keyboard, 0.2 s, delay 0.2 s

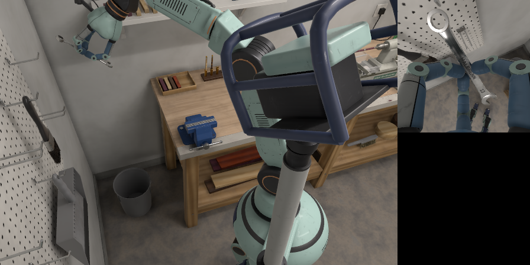R -317 483 765, -67 72 -17, 44 57 70, 8, tips 0 -7 132, 17 11 132, -7 4 131. Camera 1935, 1 72 69, 100 -1 0

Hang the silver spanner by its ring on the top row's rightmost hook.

> a21 s12 x8
